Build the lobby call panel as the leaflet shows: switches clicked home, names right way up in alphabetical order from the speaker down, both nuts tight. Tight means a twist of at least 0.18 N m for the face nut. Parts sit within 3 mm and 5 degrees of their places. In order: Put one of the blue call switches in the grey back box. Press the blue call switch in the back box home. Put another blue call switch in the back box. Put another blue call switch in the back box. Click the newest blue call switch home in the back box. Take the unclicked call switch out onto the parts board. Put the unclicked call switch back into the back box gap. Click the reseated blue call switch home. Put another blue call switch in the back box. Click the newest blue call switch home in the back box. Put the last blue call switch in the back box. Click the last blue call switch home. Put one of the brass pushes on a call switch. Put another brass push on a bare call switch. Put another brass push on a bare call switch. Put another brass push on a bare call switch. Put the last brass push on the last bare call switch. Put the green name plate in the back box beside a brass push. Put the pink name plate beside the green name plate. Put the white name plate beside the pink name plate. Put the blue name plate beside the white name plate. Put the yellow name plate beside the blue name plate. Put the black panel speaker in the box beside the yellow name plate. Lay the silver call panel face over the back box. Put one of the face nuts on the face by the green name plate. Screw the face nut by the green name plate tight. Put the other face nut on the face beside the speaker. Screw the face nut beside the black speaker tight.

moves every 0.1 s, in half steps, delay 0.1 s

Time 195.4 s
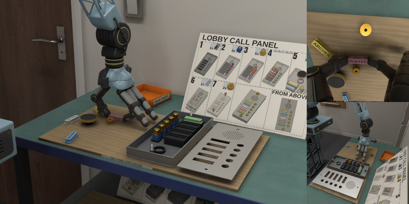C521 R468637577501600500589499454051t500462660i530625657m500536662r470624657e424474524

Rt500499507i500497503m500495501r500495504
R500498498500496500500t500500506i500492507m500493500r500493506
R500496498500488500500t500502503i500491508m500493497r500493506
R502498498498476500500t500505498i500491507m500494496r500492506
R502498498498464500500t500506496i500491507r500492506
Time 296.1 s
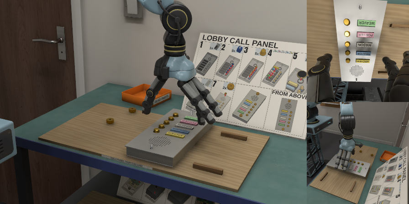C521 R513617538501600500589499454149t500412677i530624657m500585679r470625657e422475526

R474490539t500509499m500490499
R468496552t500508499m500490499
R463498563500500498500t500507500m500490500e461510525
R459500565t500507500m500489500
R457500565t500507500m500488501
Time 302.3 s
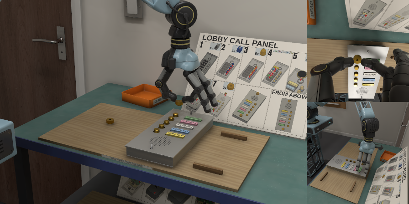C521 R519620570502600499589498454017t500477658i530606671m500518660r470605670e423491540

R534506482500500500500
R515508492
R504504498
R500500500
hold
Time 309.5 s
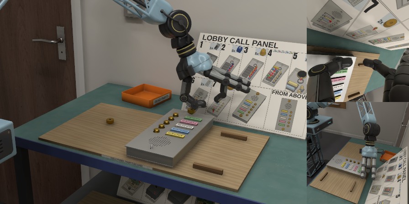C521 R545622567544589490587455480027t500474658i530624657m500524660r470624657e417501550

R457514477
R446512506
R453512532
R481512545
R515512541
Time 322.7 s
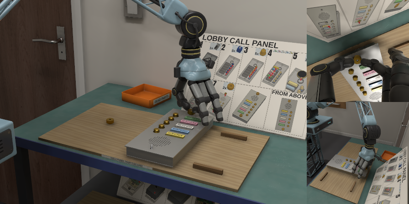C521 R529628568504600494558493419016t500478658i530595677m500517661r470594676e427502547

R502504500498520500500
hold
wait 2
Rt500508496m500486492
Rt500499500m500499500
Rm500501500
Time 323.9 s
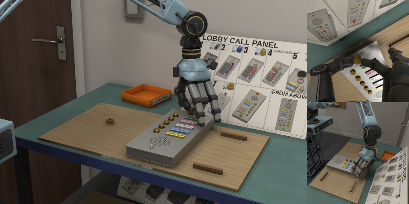C521 R529628568504600493549492413019t500477657i530595677m500519660r470594676e427504548

Rt500498501i500517490m500504500r500518490
Ri500516490r500516490
Rt500501500i500515489r500513491
R500498500t500501500i500512491r500511492
R500494500i500509493r500509493
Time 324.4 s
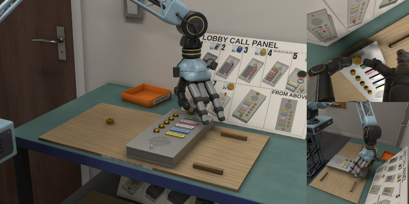C521 R529628568504600493549492413027t500473658i530616664m500524661r470616664e427504548

R500490500
R490486499500498500500
R474480499500494500500
R450480500502488500500
R425486499502482500500
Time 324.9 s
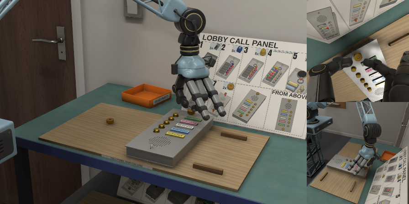C521 R528626568504600493550492414027t500474658i530625657m500524661r470624657e424501548

R407494499500476502500e434452488
R397498500500474502500e432454486
R393500498500474502500e433452480
R391498497500474502500
R391500499500472502500
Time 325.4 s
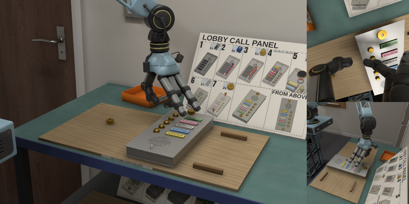C521 R502623568504600496568494427027t500474658i530624657m500524661r470624657e407488543

R393500498500472502500
R397504498500474502500
R401510499500476504500
R417518500498480504500
R437526499498486502500
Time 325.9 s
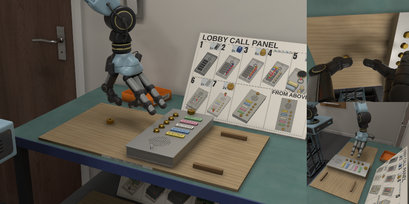C521 R473624569504600498584496447027t500474658i530624657m500524661r470624657e393476535

R462526498500490502500e486502504
R480518500
R494510501
R500504500500500500500
hold
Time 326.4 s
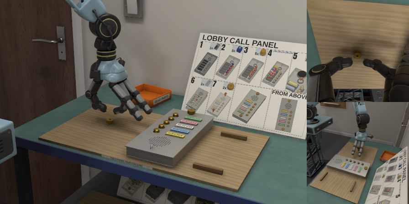C521 R463629569503600498589497454027t500474658i530624657m500524661r470624657e389476535

hold
R500504500
R500508502
R500514502
R500520500
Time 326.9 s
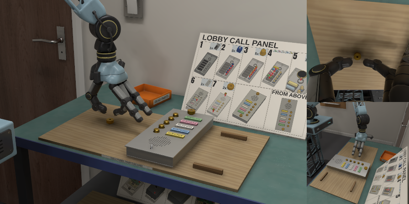C521 R463631569503600498589496454027t500474658i530624657m500524661r470624657e389476536

R500522500
R500520500
R500512500
R500506500
R500504500
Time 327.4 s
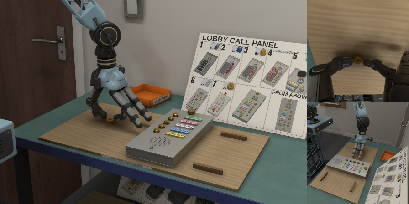C521 R463636569503600498589496454027t500474658i530624657m500524661r470624657e391479538

hold
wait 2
Rt500503500m500496500
Rt500505500m500494500
hold
Rt500504500m500494500
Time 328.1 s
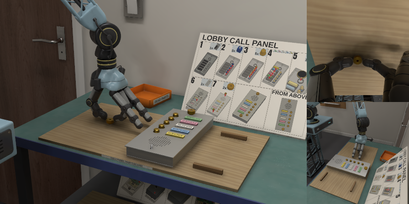C521 R463636569503600498589496454022t500476658i530624657m500521661r470624657e392479539

Rt500503500m500494500
Rt500499500m500498499
R500500500t500501498i500498502m500495497r500497502
Ri500494505r500494505
R500498500t500503498i500493506m500495497r500493506
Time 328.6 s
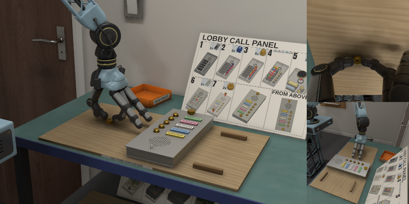C521 R463636569503600498589496454017t500477658i530624657m500518661r470624658e392479538

R500496500i500493506m500495498r500492506
R500492498i500493505r500492506
R502486498i500495503r500493505
R505474491r500492505
R512460479i500495503
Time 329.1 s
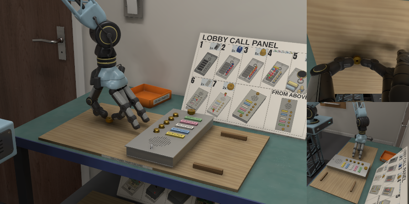C521 R463634569503600498589496454016t500477658i530613666m500517660r470613666e391478538

R523450457i500493505r500495503
R533446436
R543456418500500502500
R548472408
R553488401
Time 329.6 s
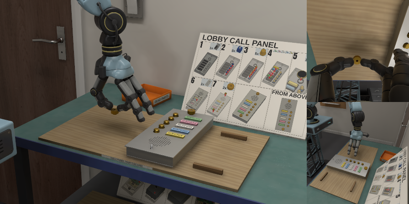C521 R470622555503600499589497454016t500477658i530606671m500517660r470606671e394468526

R554496397e547484470
R554498395e551488472
R554500395e555488469
R554500397500500502500e557492467
R555500399
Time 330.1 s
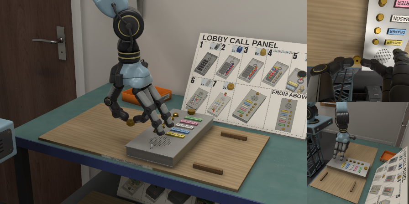C521 R484620527502600499589498454016t500477658i530606671m500517660r470606671e408463516

R548502410
R538506425
R526508449
R515508472
R505506489
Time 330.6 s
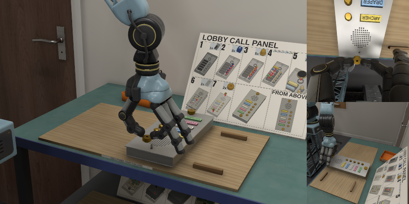C521 R495621505501600500589499454016t500477658i530606671m500517660r470606671e421462509

hold
R500500500
hold
hold
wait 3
R503500508
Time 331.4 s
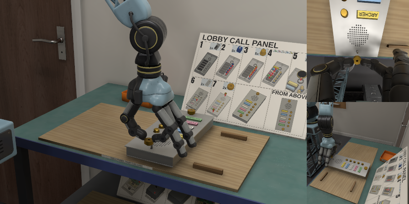C521 R496622503501600499589498454016t500477658i530606671m500517660r470606671e422462509

R508502517500500502500
R509504521
R508504517
R505502509
R502504502
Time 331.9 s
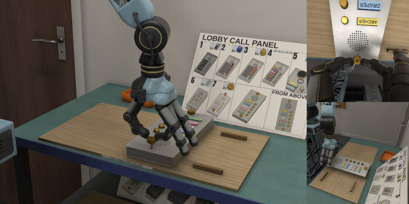C521 R498623507500600499589499454016t500477658i530606671m500517660r470606671e423464511

R500506498
R498504496502500500500
R498502496
R500504496
R500504498
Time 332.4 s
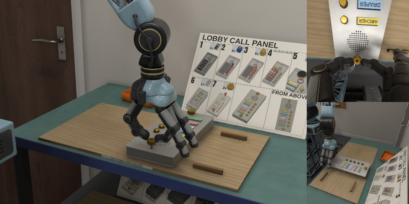C521 R498624507501600500589500454016t500477658i530606671m500517660r470606671e424464511

R498504500
R500504500
R500504502
hold
hold
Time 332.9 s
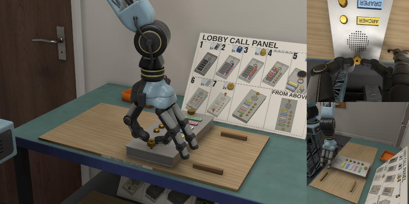C521 R498625507501600500589500454016t500477658i530606671m500517660r470606671e425465511

hold
R500502500
R500504500
R500504500
R500504500
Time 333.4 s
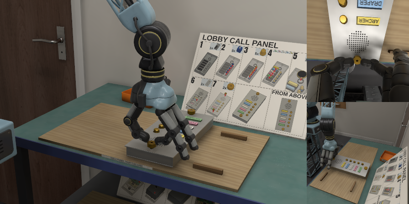C521 R498626507501600500589500454016t500478658i530606671m500517660r470606671e425465511

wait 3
Rt500501500m500497499
Rt500500499m500499500
Rt500499500m500501500
hold
Rt500498500m500502500
Rt500498500m500502500
Rt500495500m500505500
Rt500497500i500507495m500506500r500507496
Rt500499500i500513491m500504500r500513491
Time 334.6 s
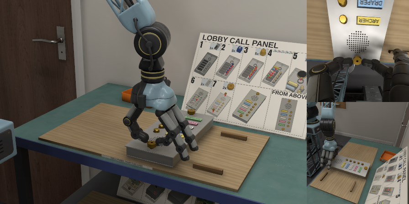C521 R498626507501600500589500454022t500474658i530606671m500520660r470606671e426466511

Ri500514490r500514490
Ri500512491r500511491
Ri500507494r500508494
R500498500i500505496
R502492500498500498500r500503498
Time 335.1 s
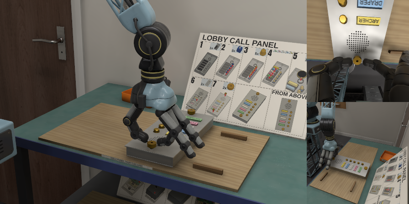C521 R498626507501600500589500454026t500474657i530622659m500523660r470623659e426466511

R507486495495500491500i500503497
R515482492489496479500
R525482487484494468500i500501499
R531486486481494460500r500501499
R531490486481494458500
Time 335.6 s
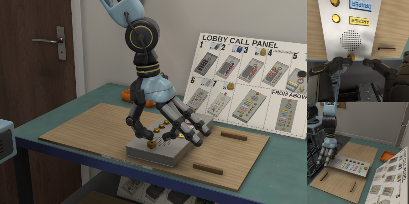C521 R502622504518598491588480457026t500474658i530625657m500523660r470623658e418464514

R529492487483494462500r500502498
R521496488486496469500
R511506489492498483500
R503510494495500493500
R501510494498500496500
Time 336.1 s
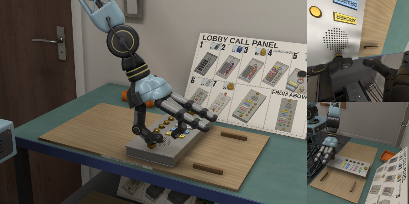C521 R508621501542589482582455464025t500475657i530625657m500523660r470623659e407469525

R502512496t500499501
Rt500498502
hold
Rt500497503
hold
R494512501
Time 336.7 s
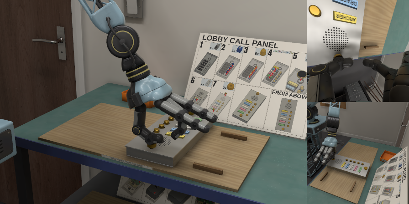C521 R508621501541589482582455464024t500476657i530625657m500523660r470623659e407469525

R479514507t500496503
R478514517
R497512529t500492504
R525512521t500490504
R546512501t500490504
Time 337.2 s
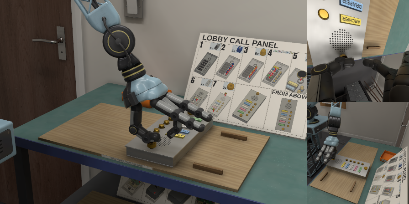C521 R506622504542589482582455464021t500479656i530625657m500523660r470623659e404470527

R544512479t500490504
R526514461
R495514460
R467514474
R453514497
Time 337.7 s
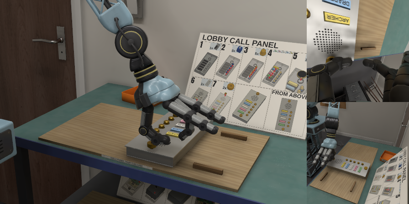C521 R512622499541590482582456464026t500474658i530625657m500523660r470623659e412469523

R452514524
R474514539
R509512543
R537510526t500493503
R552512500
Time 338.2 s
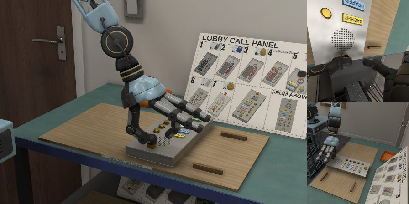C521 R505622504541589482582455465027t500473658i530625657m500523660r470623659e404470527

R545512475t500496503
R529514452t500501502
R498518448t500503501
R466518466t500502501
R453516497
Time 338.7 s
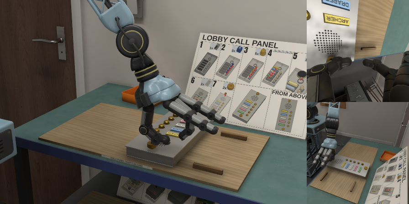C521 R512622499540590482582456462027t500473659i530625657m500523660r470623659e412469524

R455514525
R475512541
R507512543t500492503
R535512524t500492503
R552512498t500493503
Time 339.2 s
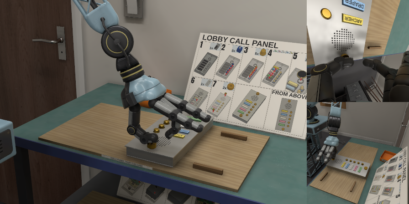C521 R505622504541589482582455465023t500476658i530625657m500523660r470623659e404470527

R547512474
R529514454t500499501
R497516454t500499501
R464514470t500498501
R451512498
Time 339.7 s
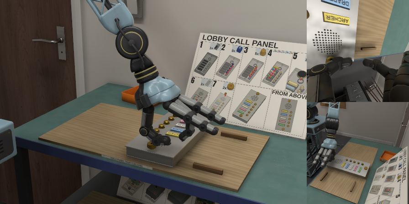C521 R512622499541590482582456463025t500474658i530625657m500523660r470623659e412470524

R453510526
R475510541t500492504
R507512543
R535510524t500493503
R552510500
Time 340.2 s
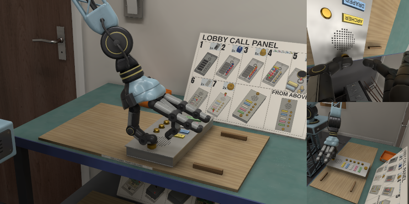C521 R505622504542589482582454465026t500474658i530625657m500523660r470623659e404470527

R547510474
R529514454t500500501
R498516452t500502501
R466514470
R451512498t500498502
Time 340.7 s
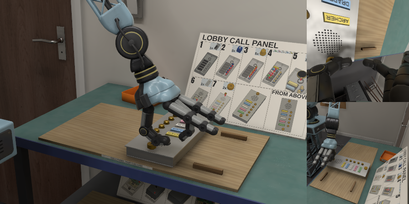C521 R512622499540590482582456463026t500474658i530625657m500523660r470623659e412470524

R452512524
R474512539
R507510541t500493503
R535510526t500493503
R552510500
